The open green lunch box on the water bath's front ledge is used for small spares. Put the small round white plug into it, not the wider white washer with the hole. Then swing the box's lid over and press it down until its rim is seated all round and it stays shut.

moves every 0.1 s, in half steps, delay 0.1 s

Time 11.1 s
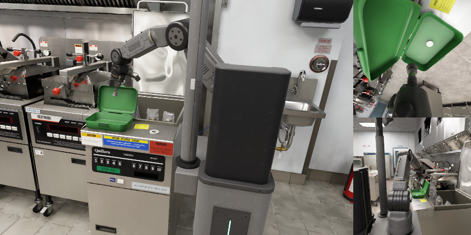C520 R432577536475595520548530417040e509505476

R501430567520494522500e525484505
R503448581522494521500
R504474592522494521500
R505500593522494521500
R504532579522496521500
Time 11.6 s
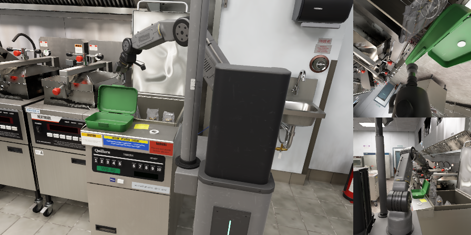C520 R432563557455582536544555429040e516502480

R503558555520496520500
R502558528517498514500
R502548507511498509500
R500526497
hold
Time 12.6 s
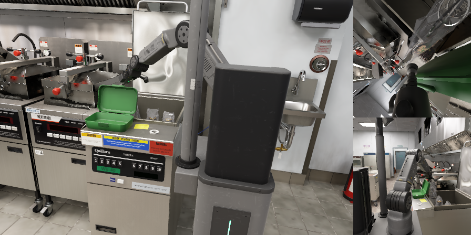C520 R432576565444569545537570439040e518505489

R491496448496498502500
R489494441493498502500
R486494433492496504500
R485500427493496505500
R485510419492496504500
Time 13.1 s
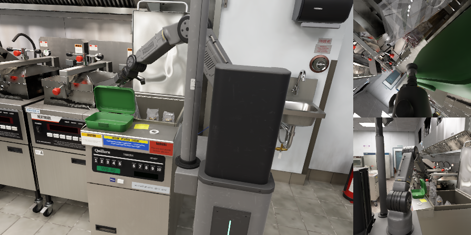C520 R429575549440570540536568436040e520500482

R484522416489496504500
R485534419489496504500
R485550427486494498500
R488562437482494490500
R491566448485496487500
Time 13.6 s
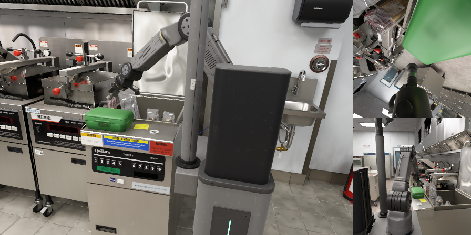C520 R425584527438573529539560430040e519498478

R492564457488498487500e462522486
R495552475
R496540492498500496500
R499528502
R496520502500500500500
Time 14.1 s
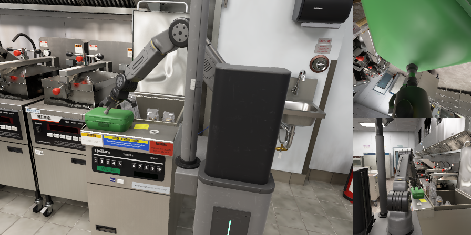C520 R424599519444580523544552427040e512504477

R497514503
hold
R499510502
hold
R499508502
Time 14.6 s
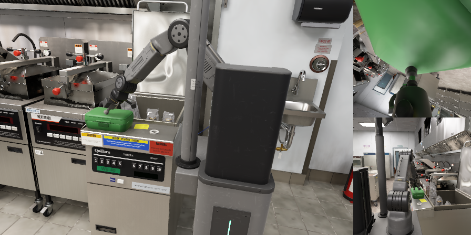C520 R423600519444580523544552427040e511505477

R502492501502500501500
R506470500503500503500
R514444496503500505500
R521422491505500507500
R529414488506502508500
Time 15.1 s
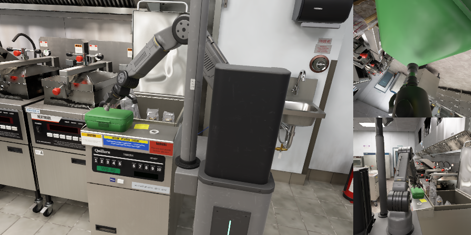C520 R426591519442578525542555428040e515501475

R533416486505502507500
R533422486506500505500
R530428489506500505500
R523444491503500505500
R515462494502502504500
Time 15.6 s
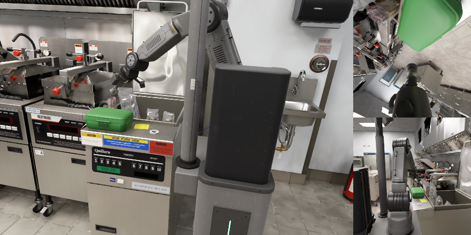C520 R434569515437572529538561431040e530490465

R507482498502502501500
hold
R500500500
hold
hold
